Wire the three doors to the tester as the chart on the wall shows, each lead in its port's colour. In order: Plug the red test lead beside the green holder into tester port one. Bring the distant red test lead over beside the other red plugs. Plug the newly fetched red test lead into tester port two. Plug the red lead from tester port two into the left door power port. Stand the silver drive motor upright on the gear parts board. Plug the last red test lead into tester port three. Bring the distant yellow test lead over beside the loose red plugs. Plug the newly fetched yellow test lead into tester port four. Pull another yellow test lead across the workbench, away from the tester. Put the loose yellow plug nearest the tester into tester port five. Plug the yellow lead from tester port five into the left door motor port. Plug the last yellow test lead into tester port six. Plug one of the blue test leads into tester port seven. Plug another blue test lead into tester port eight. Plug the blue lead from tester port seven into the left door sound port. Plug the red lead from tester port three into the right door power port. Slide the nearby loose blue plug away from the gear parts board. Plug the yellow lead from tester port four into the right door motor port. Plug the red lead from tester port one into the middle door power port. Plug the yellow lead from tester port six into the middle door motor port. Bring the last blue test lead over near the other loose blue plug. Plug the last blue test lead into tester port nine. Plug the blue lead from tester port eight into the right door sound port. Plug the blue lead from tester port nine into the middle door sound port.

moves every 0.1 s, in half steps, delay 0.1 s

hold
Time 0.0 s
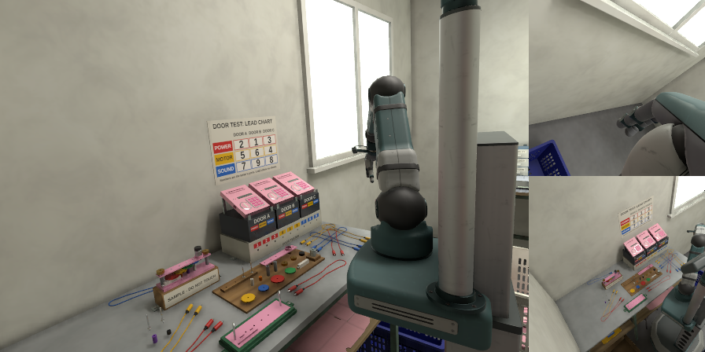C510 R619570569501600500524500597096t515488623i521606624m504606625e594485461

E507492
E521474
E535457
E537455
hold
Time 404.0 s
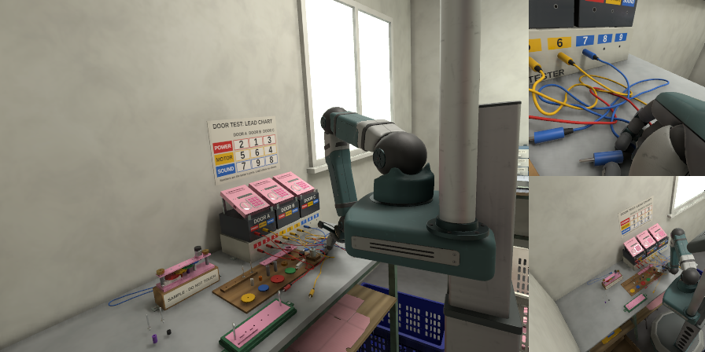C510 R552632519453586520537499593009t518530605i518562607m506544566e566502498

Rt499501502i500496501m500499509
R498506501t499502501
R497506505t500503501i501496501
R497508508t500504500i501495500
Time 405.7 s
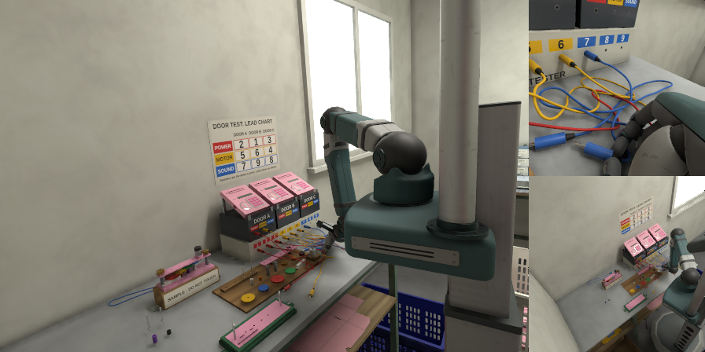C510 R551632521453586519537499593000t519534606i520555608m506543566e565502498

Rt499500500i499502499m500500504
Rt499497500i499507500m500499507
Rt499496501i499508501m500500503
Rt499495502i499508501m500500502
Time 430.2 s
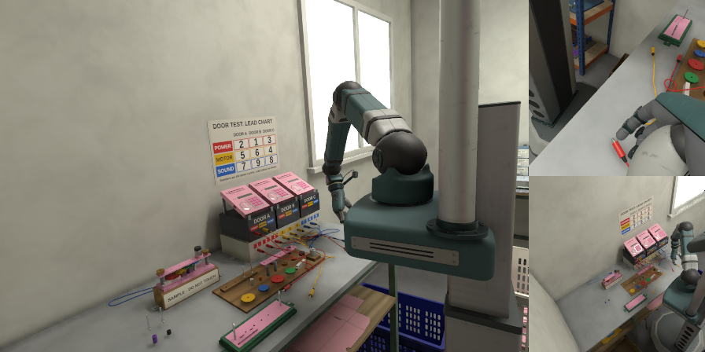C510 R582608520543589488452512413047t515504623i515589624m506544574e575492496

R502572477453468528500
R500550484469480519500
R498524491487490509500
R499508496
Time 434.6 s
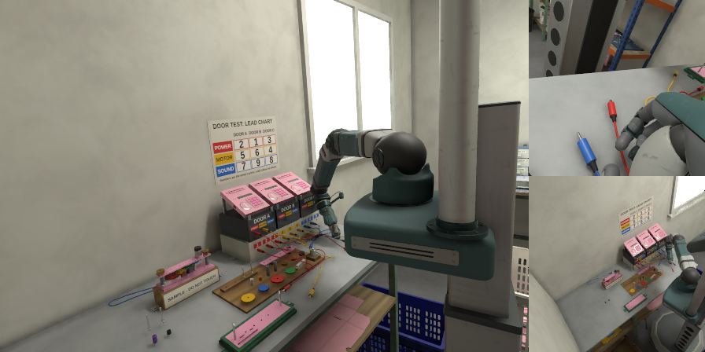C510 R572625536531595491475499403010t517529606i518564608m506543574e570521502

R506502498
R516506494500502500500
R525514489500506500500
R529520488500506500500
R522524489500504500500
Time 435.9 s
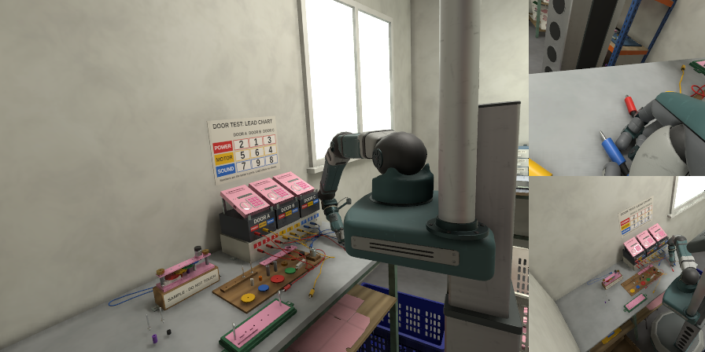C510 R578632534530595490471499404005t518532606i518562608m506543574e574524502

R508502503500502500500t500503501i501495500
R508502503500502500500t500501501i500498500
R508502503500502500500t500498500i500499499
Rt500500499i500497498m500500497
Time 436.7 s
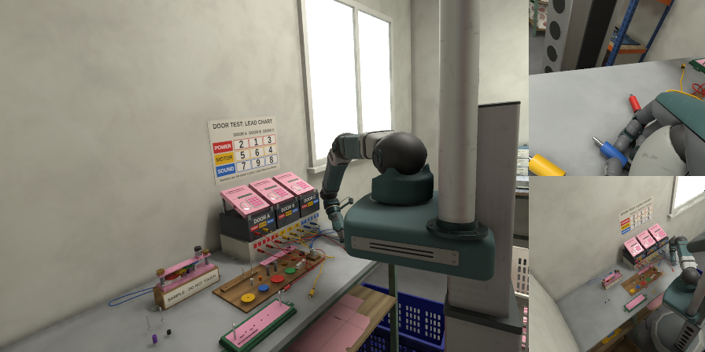C510 R580632535530595489469499405001t518534605i519558607m506543570e575525502

Rm500500497
Rt500502500m500500497
Rt500504498i500496498
Rt500505498i501495498m500500497
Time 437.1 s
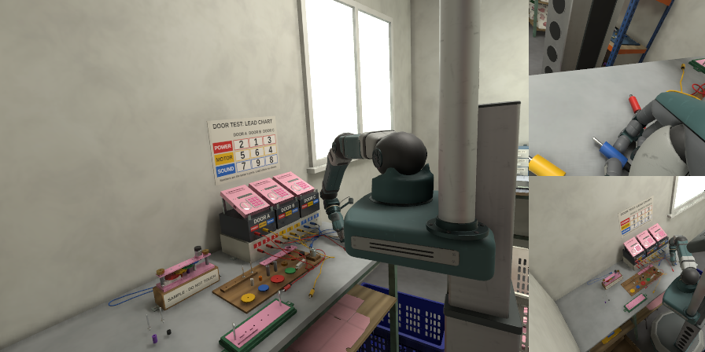C510 R580632535530595489469499405001t518535605i518558607m506544567e575525502

R506498498497504497500
R512494492495506497500t501505498i501494497m500501498
R518494490493508495500m500501498
R521494487495510494500t501506498
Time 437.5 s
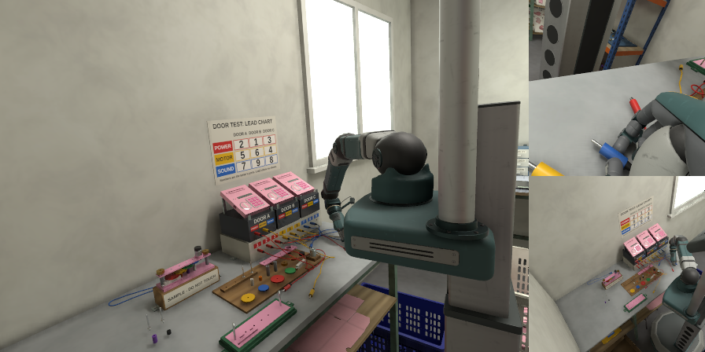C510 R582631534532594485466497406001t517535605i519557607m506544564e577525503

R524496485495514491500
R528496481495516491500
R530500477494518490500
R530500479494518490500
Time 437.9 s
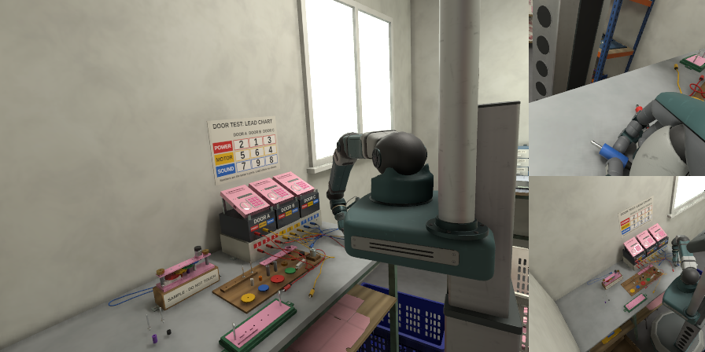C510 R588630530536591478455496411000t517535605i519557607m506545563e581525503

R528500481494516490500
R527498482495514491500
R522498483496512493500
R516500488498510494500
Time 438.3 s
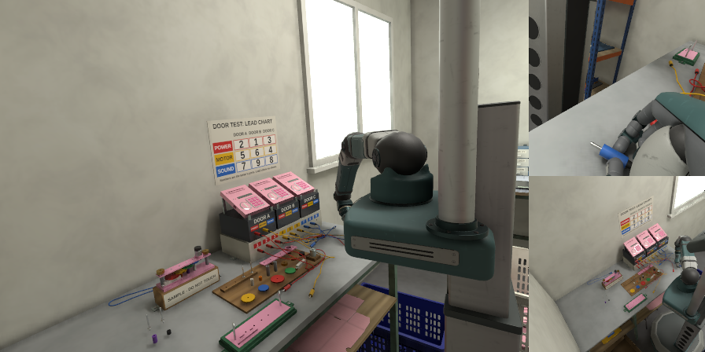C510 R594630525539588471446496416000t517535605i519557607m506545563e585525503

R508500493
R503500497
hold
hold
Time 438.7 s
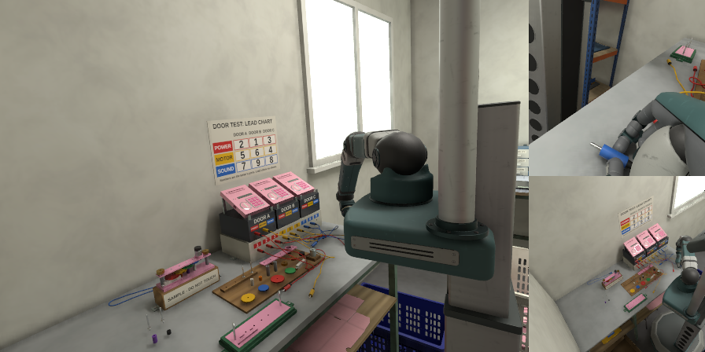C510 R595630525539587470444496417000t517535605i519557607m506545563e586525503

hold
R507500496499504498500
R512500492497506497500
R518502490496508495500
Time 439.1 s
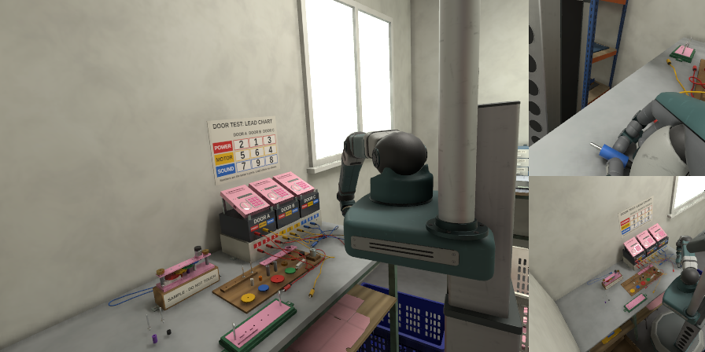C510 R596630524540586467441496419000t517536605i519557607m506545563e587525503

R521502487496510495500
R527500485496512495500
R529500485495514494500t502505498i501494498
R531500484495514494500
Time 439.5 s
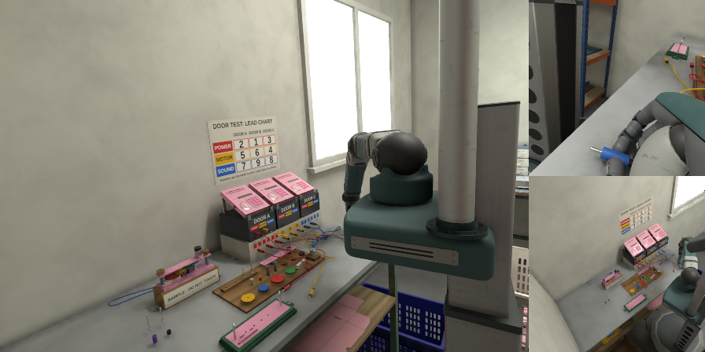C510 R601630521540583462435496424000t517536605i519557607m506545563e591526502

R527502485495514494500t502505498
R518502490495510494500
R509502495495508494500
R496504501496502495500
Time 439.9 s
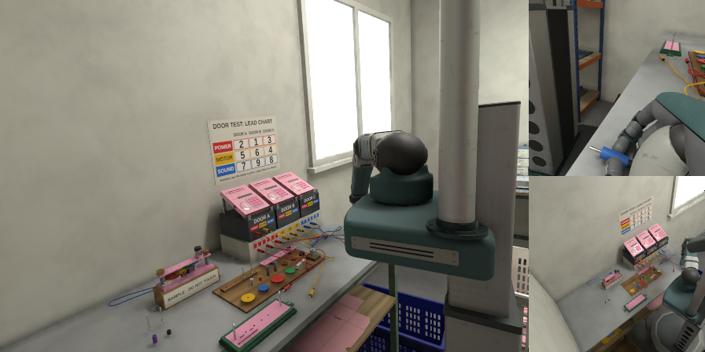C510 R605630518540580456429496430000t517535605i518557608m506545563e594528502

R487504506496500495500
R484504509497498497500
R485504507497498497500
R488504508
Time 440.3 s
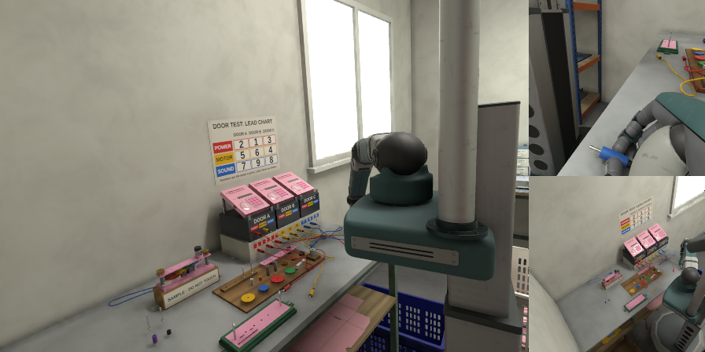C510 R603631520542578454430496429000t518535605i518557608m506545563e592532502

R490504506499498498500
R493504504t501507497i501493496
R497502503499500498500t501508496i501492495
Rt501510495i502490494
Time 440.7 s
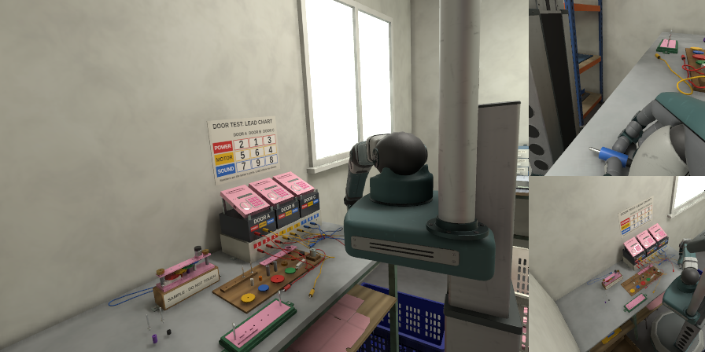C510 R601631521543577454430496429000t518535605i518557608m506545563e590534502

Rt501511495i502489494
Rt502512494i503488493
Rt503518490i504483489
Rt502519489i504482488
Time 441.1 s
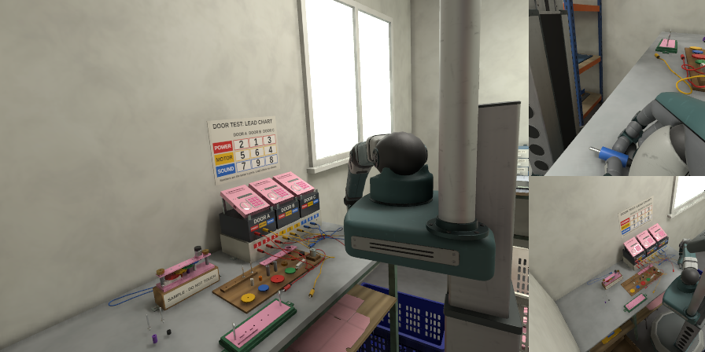C510 R601631521543577454430496429000t518536605i518557608m506545563e590534502

R502494499t503520488i505481487
R500482497
R499470498t503518490i504482488
R497460500500500497500t502514493i503486491m500501499
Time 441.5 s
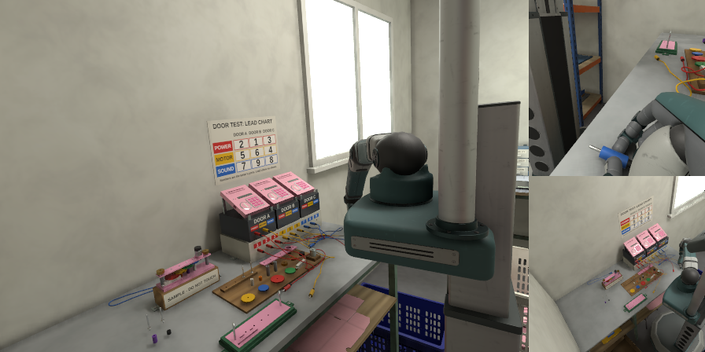C510 R601627521544577454430497429000t518536606i518556608m506545563e590530502

R487458498505506488500t501510495i502489494m500501498
R471460494512514471500t501509495i502490494m500501499
R448458487519526452500t502511494i503488493
R429452482527538439500t502513493i503487492m500500501
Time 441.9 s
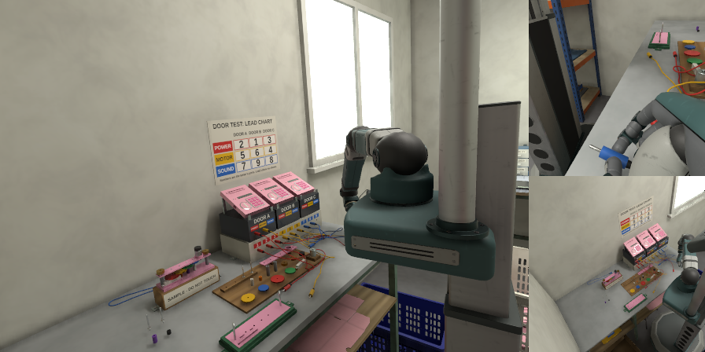C510 R595619519554571455424517437000t518536606i518556608m506546562e585515502

R422452480534548436500t502515491i503485490
R422452480538556437500t502517490i504483488
R426456482539562445500t502519489i504482487
R426460482542568450500t503520488i504481486
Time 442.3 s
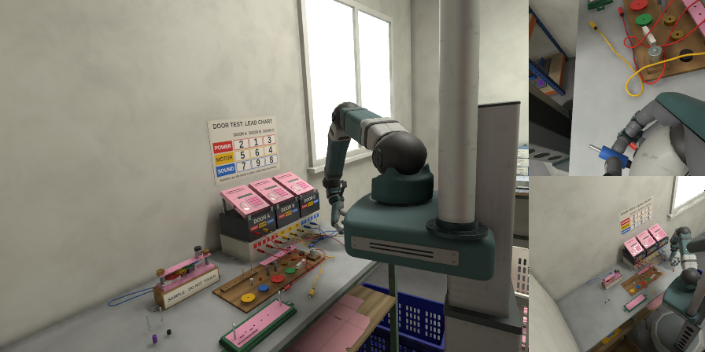C510 R576608514563556447428567484000t518536606i519557608m506546562e573494496

R426462482544574456500
R426462482545578463500
R426466482543580470500
R423472482543582479500
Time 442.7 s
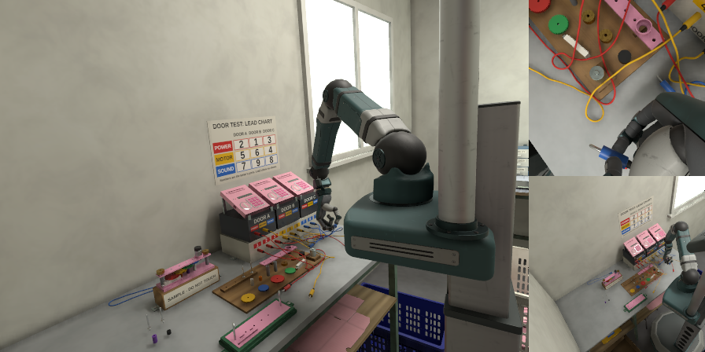C510 R560602510547560435450579536000t518536606i519557608m506546562e565477486

R419478483542582487500
R416480483540582494500
R416484483537582503500
R416486480535582509500
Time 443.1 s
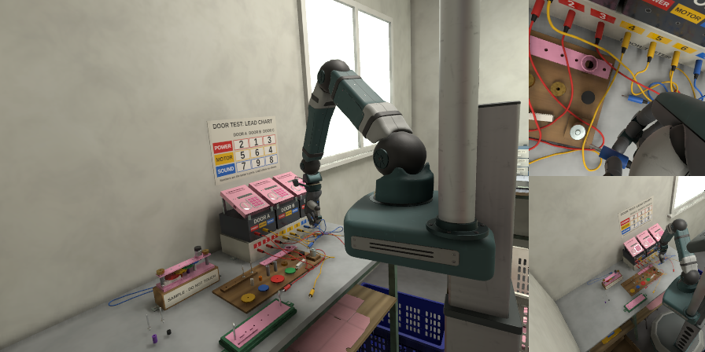C510 R539598506506579439494562578000t518536606i519557608m506546562e560465474

R414488474531582518500
R414492469528582526500
R421498473523582533500
R431502488520582538500t502518489i504482487
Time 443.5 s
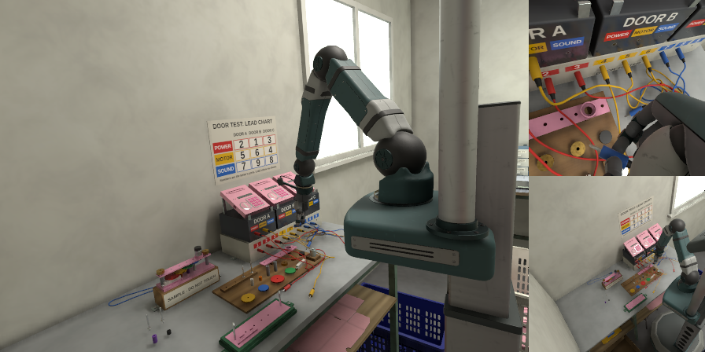C510 R522597502466585461527549583000t518536606i519557608m506546562e555459464

R449510515514584543500t503519488i505480486
R469520543510586545500
R479526558506572540500
R477526559504550529500
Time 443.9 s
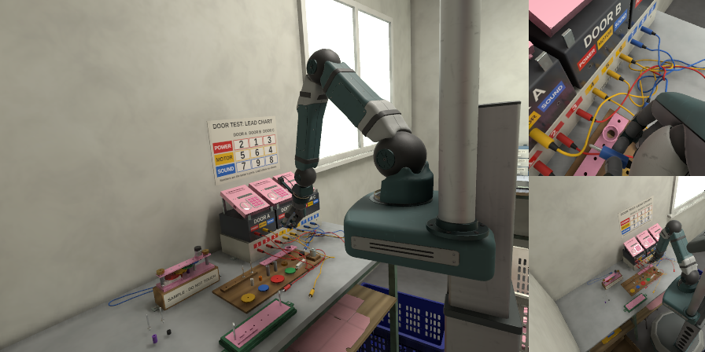C510 R512600511430571498555556563000t518536606i518556608m506546562e550464467

R478526548502528517500
R479522537
R487514522
R495506510t502516491i504484489
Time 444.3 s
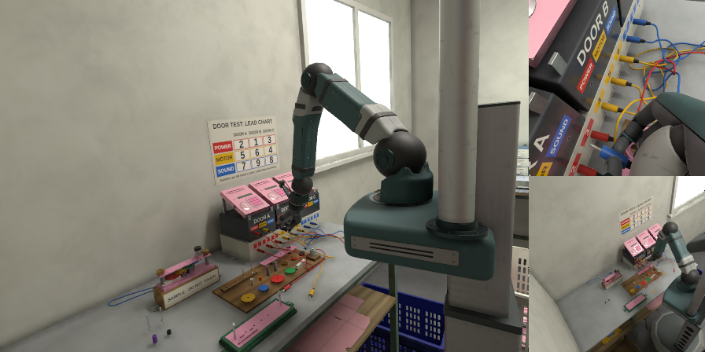C510 R508604519425565507557560556000t518536606i518556608m506546562e547470472

Rt502512494i503487492m500500499
Rt501509496i502490494
hold
R498500501499498498500t501509495
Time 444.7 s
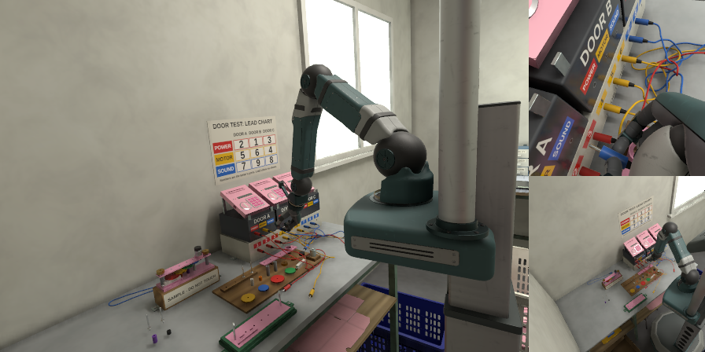C510 R508604519425565507557560556000t518536606i518556608m506546562e547470472

R497500503496496495500
R497498505494492490500
R497498508491488487500
R494498511490486485500
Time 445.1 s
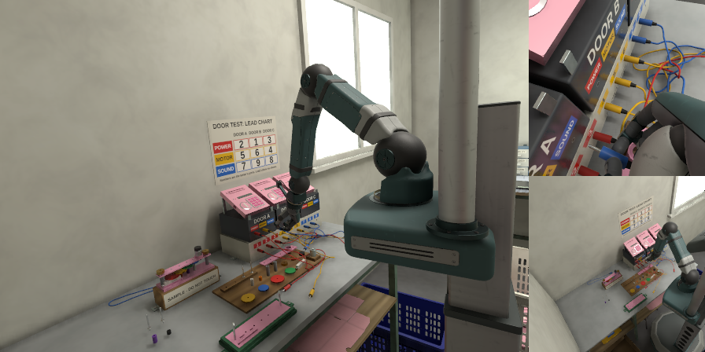C510 R507604520429570500558559557000t518536606i518556608m506546561e547470472

R492498509487486485500
R492498509489490488500
R491500511495494494500
R494500508
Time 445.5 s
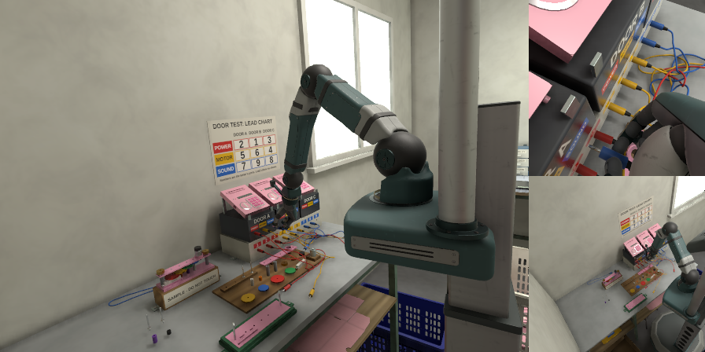C510 R505604522435575490558558557000t518536606i518556608m506546561e547471473

R495500504
hold
hold
hold
R500500500503506503500
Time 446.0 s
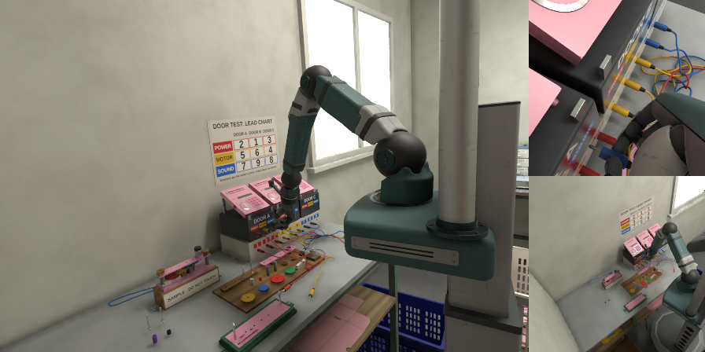C510 R505604522435575490558558557000t518536606i518556608m506546561e547471473

R500500500504510507500
hold
hold
hold
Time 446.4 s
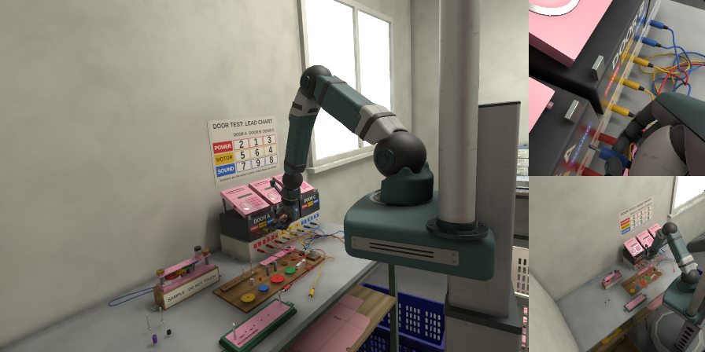C510 R505604522432573494559559556000t518536606i518556608m506546561e547471473

R498500501499500498500
R498500504496500498500
R497500505
hold
R497500503
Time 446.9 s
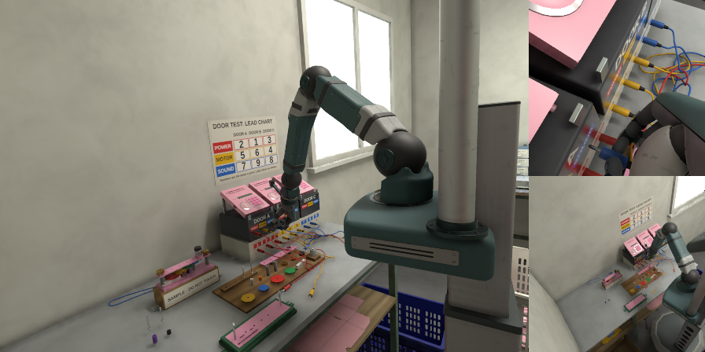C510 R504604523433574493559559555000t518536606i518556608m506546561e546471473

R495498504
R495498504
R497500503
R497500503
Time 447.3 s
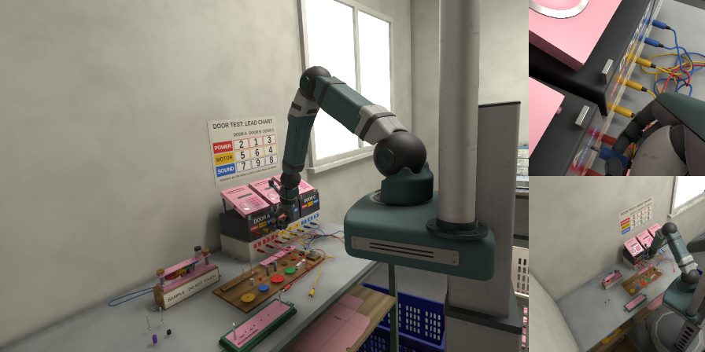C510 R504604523433574493559559555000t517536606i518556608m506546561e546472473

Rt502511494i502489493m500500501
Rt503513492i503487491
Rt503515491i504485490
R498500504499500498500t503518489i504482488
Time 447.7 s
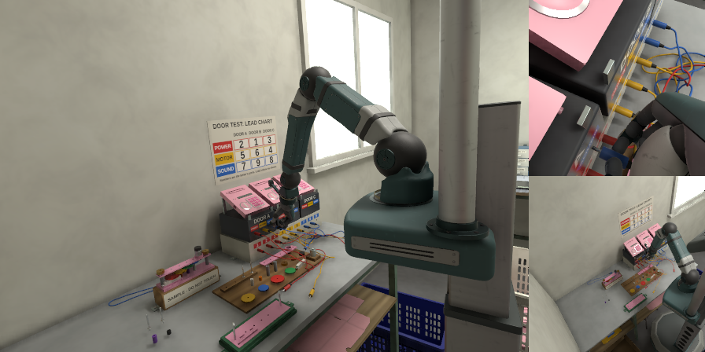C510 R504604523433574493559559555000t517536606i518556608m506546562e546472473

R494496508493500495500t504520488i505481486
R489494512489500494500
R486496515
R486498515500500500500
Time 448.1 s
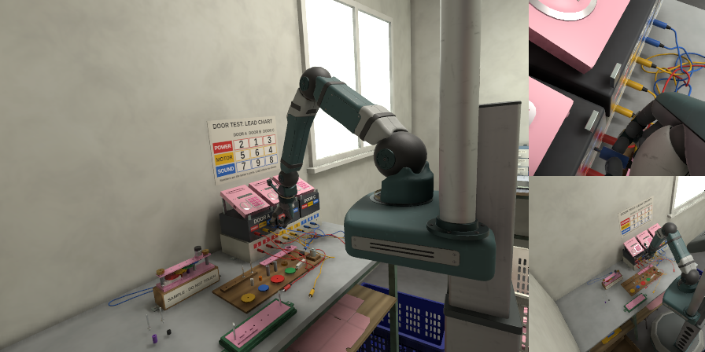C510 R503604524435576489561560552000t517536606i518556608m506546562e546472474

R483500517505500503500
R480500520507500505500
R483500517507500505500
R489500512507500505500t504519488
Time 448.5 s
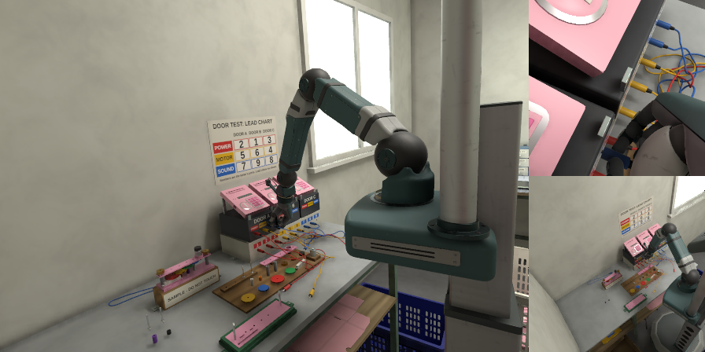C510 R501604526434574492560560553000t516536606i518557608m506546562e545473474

hold
hold
R492498509t503515491i503485490
R494498508t501505497i501494497
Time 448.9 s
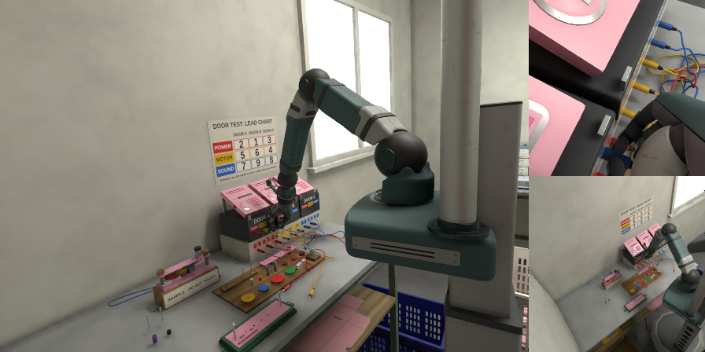C510 R501604526433574493560559554000t516536606i518557608m506546562e545473474

R497500505t500499500i500501500
R498500504t500496500i499503500
R498500501t501495501i499505500
Rt502492500i499509499m500499505
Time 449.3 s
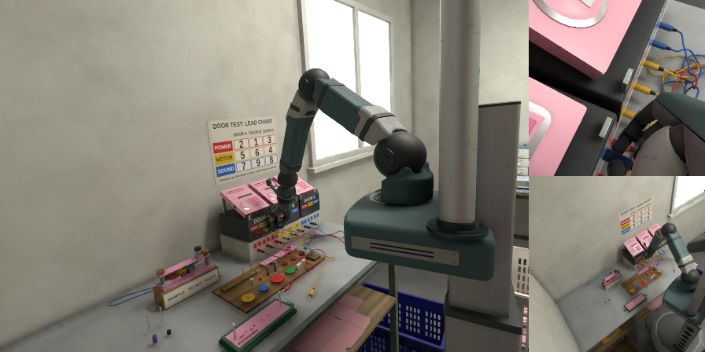C510 R501604526433574493559559555004t515534606i518559608m506546562e545473474

Rt502496500i499506499m500499506
Rm500500506
Rt501500501m500500506
Rm500499505
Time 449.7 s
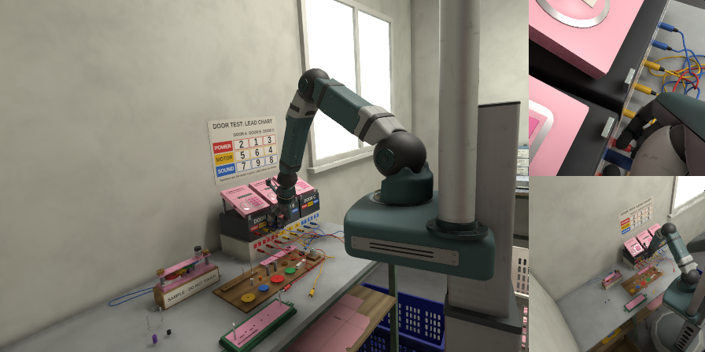C510 R501604526433574493559559555012t517529606i517566608m506545570e545473474

R507496499t500496500i500504500m500499504
R516486497500502500500
R526478493500504500500
R535472488500506500500m500500501
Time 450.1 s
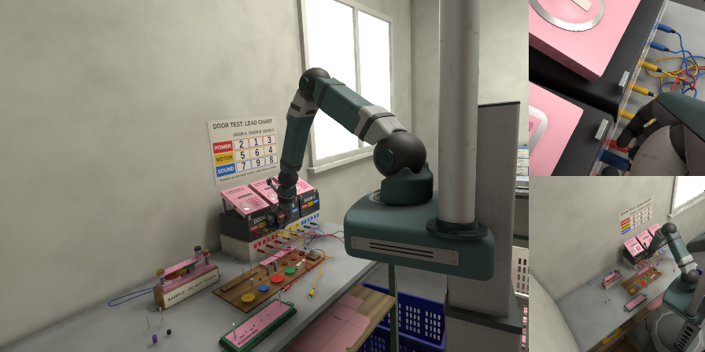C510 R503602526433574494560559554016t517525606i517569608m506544573e547470473

R538472483
R540472479500504500500
R536470477500504500500
R531466475500504500500
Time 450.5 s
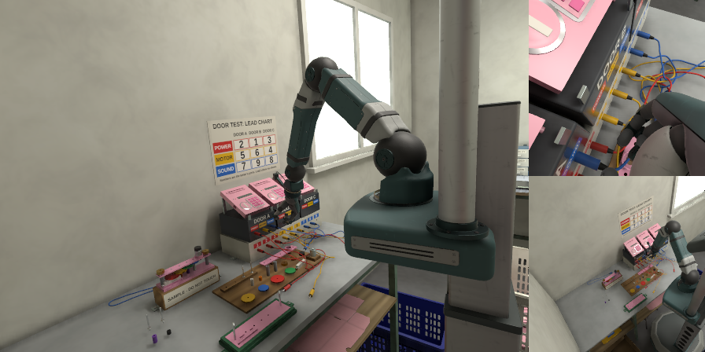C510 R511596522432574496562559552017t517525606i517570608m506544574e553463468

R528462478
R530462482500496497500
R544474493508482493500
R570490508519462486500
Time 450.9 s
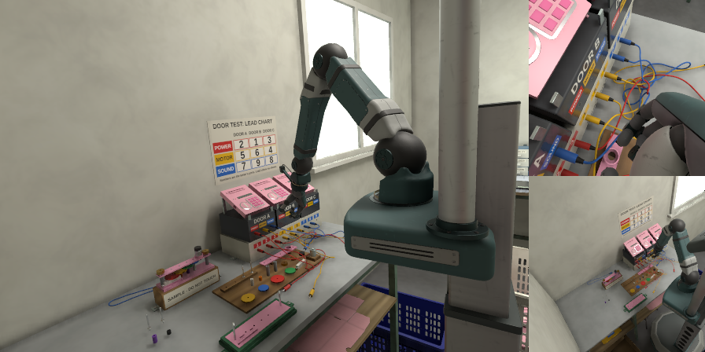C510 R518588518433574496562558553017t517525606i517570608m506544574e558457463

R593500522528446478500
R609502527532436470500
R614502528534434463500
R617500528534432457500
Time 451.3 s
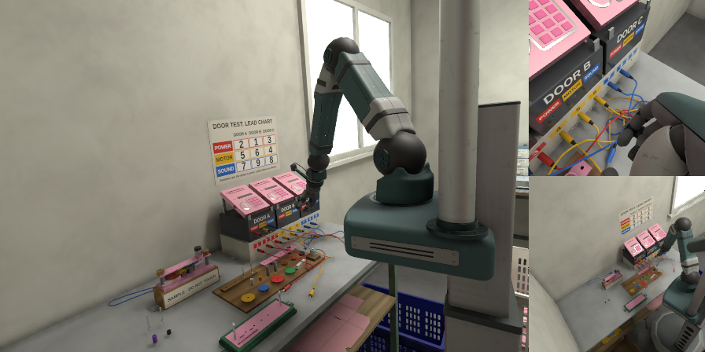C510 R538589522451586489542535584017t517525606i517570608m506544574e568455465

R617502528532434451500
R616508526529436448500
R609522525526440448500
R598540521522446449500
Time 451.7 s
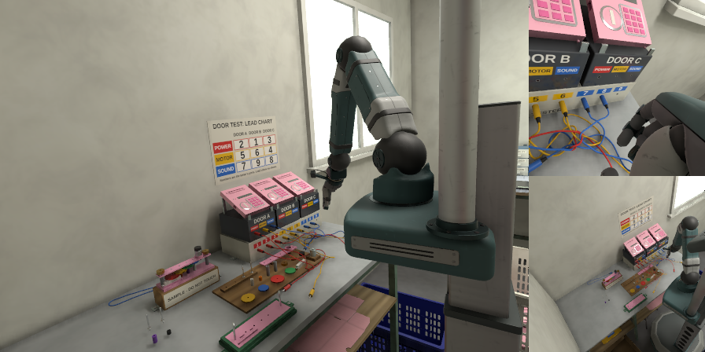C510 R565591528492600497499503600017t517525606i517570608m506544574e577457468

R578546517517458459500
R553538512512474471500
R531522505507486483500
R514508501502494493500
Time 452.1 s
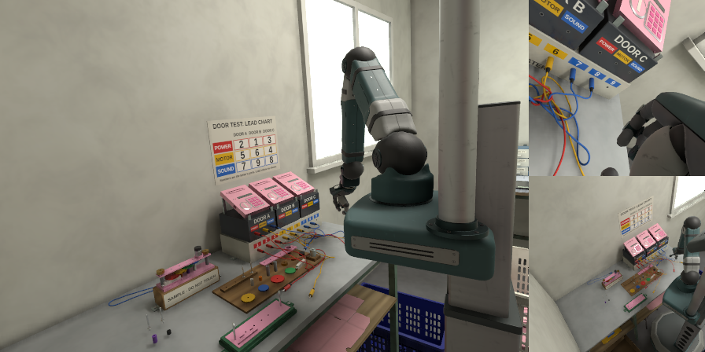C510 R577599531514599507478497597017t517525606i517570608m506544574e581463475

hold
hold
hold
R499504496491490492500t498489504i498511504
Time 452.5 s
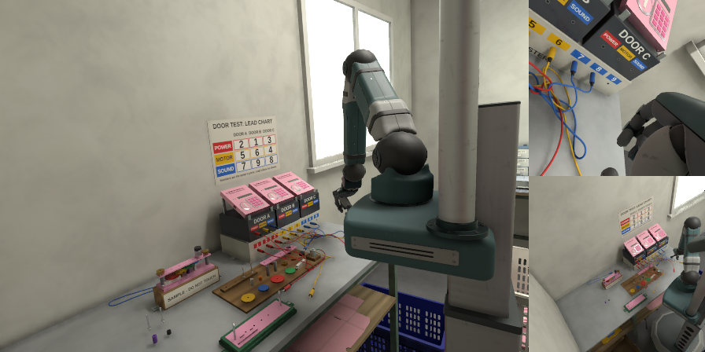C510 R578599531515599507477497597017t517525606i517570608m506544574e581463476

R496508490480478483500t498485512i497519516
R494514484464458473500t498482516i498516515
R495520476450440467500t499489512
R493518471443428468500i501502502
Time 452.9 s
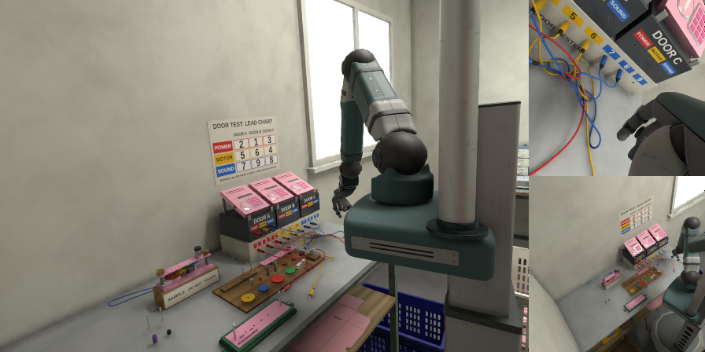C510 R578602527533594491453525584045t515506622i515588623m506544574e580463476

R493514471442424473500
R492510470440422480500t500499500
R492510470439420487500
R492508470438420496500
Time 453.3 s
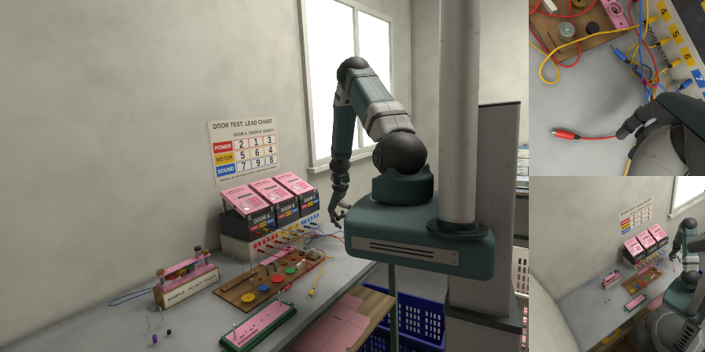C510 R578604521556580479425560529047t515505623i515589624m506544574e576469481

R494508468438420501500
R495508467437420510500
R495512467435424517500
R495518467433428524500
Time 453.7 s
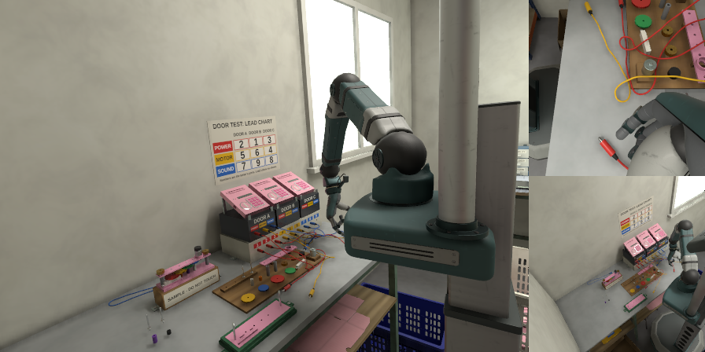C510 R577606513563575479428548450048t515504623i515589624m506544574e572480489

R495528467431432531500
R495546467430438535500
R494560468432448538500
R495554473447462533500
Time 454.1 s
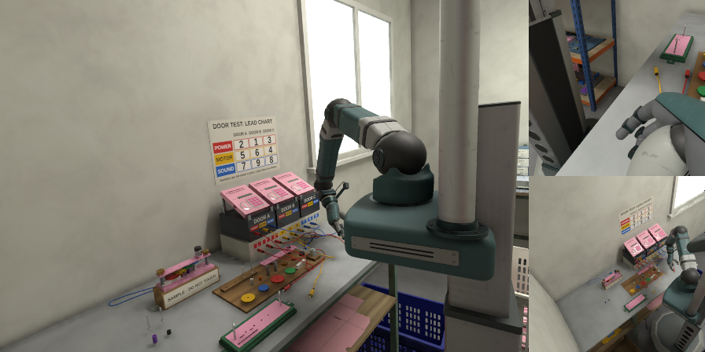C510 R576614507556577469449503414048t515504623i515589624m506544574e568502498

R497538481463476524500
R499520490482490513500
R499508496
R499502498500500500500
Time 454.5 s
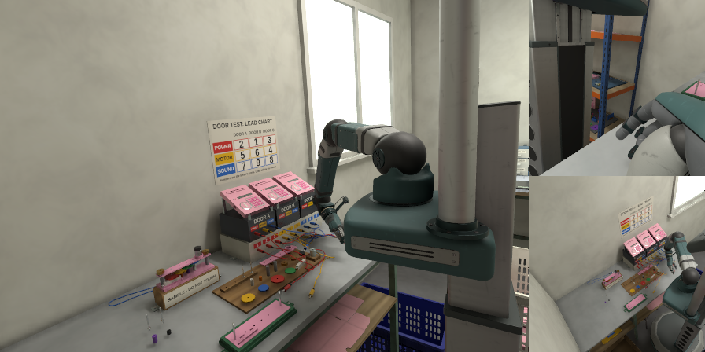C510 R575619504550578462459483410048t515504623i515589624m506544574e567512500

hold
R497500500
R488502495502492506500
R475504490505486512500
